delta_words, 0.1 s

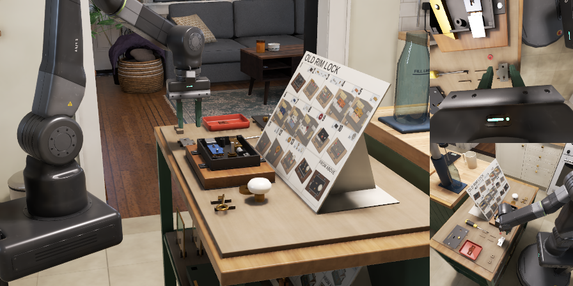R -80 452 1543, 0 100 -1, -98 -1 -22, 37. Base. Camera 542, -1 31 95, 100 2 0

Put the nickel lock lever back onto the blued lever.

R left 6 down 19 away 15 tipaway 0
